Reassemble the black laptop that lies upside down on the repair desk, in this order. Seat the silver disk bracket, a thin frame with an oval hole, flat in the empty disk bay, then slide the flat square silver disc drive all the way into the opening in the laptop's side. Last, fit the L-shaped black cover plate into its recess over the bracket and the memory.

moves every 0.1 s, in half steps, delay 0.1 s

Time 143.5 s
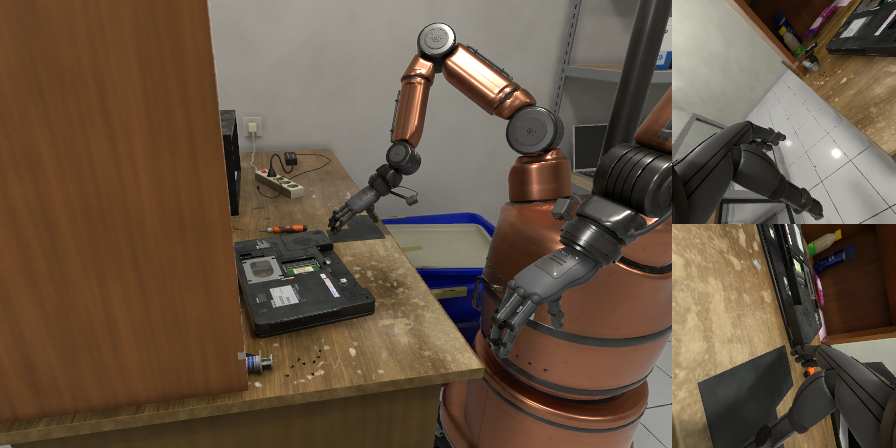C524 R511614508483594529414500449081t513475595i518603595m503603597r490604593e562507547 L557582361500600500595500532081t513511603i518415606m503410605r489410602e629480386

R500508500
R498518499501502502500
R498522499 L500500500
R500518500
R501510502
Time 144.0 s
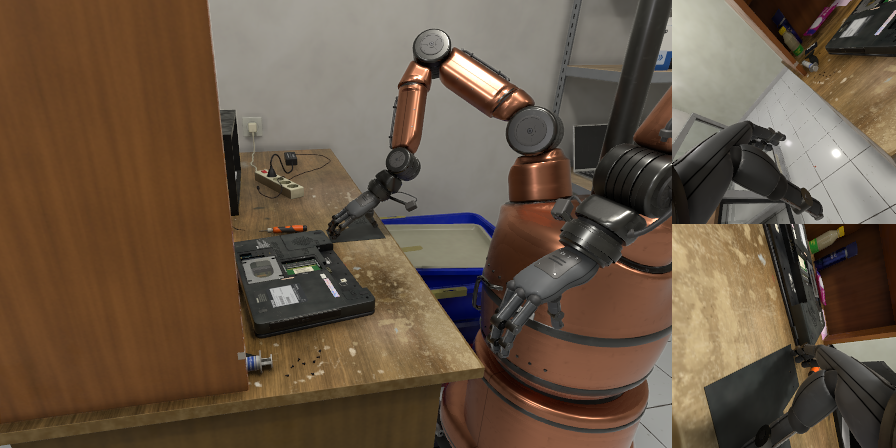C524 R510618508482594529413499450081t513475595i518603595m503603597r490604593e560511548 L557582361500600500595500532081t513511603i518415606m503410605r489410602e629480386

hold
Ri501499501
R500502500
Rt500501501
Ri501498502
R500506500
R501510502
R500510506501508498500i502497502
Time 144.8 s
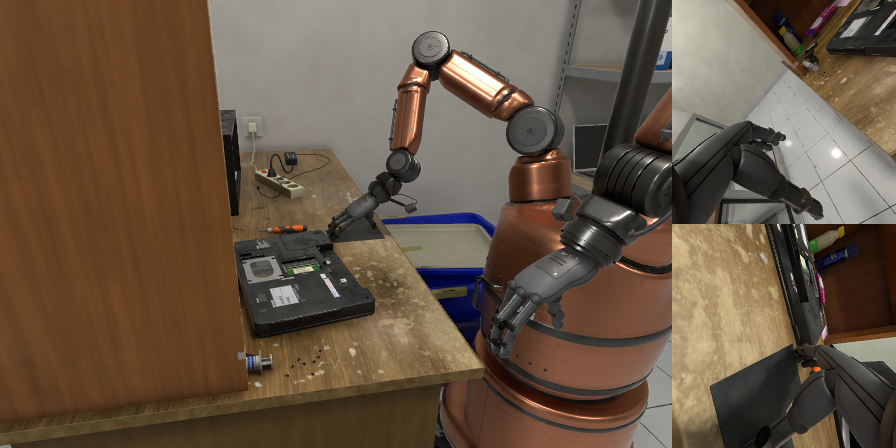C524 R510618508482594529413499450081t512475595i516605595m503603597r490604593e560512548 L557582361500600500595500532081t513511603i518415606m503410605r489410602e629480386

R497508511501518498500
R492508517501528498500i502495502
R491508519501534498500t502501500e487512491
R492508523501538498500i502494503
R495508524501540498500t503501501
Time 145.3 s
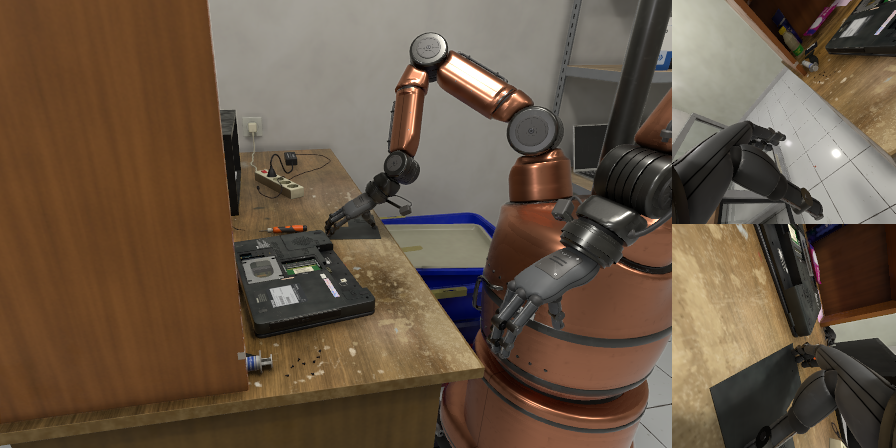C524 R508618511488594532405498469081t511475595i518605594m503603597r490604593e558513547 L557583361500600500595500532081t513511603i518415606m503410605r489410602e629480386

R497508524501540498500t502500500i501497502
R497508524501538498500t501503502i500496502m500499500
R498508523501538498500t501507504i499494503m500497501
R500508523499538498500t501509505
R503508524499538498500e489514497
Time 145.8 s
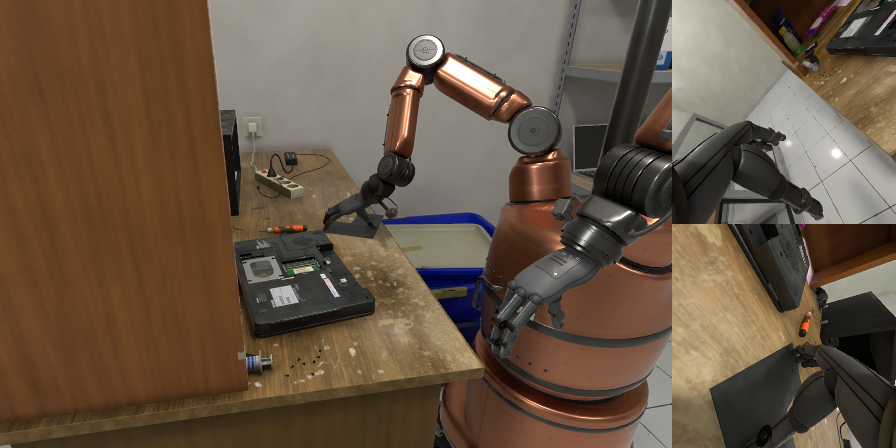C524 R507618516500594534400498504081t511476595i518605594m503602597r490604593e555514543 L557582361500600500595500532081t513511603i518415606m503410605r489410602e629480386

R505508524501540498500i500494503e489514497
R505508524501540498500t503507504e488514495
R506508521499538498500e490514495
R509508522499538498500e491514496
R511510522499538498500t504504502
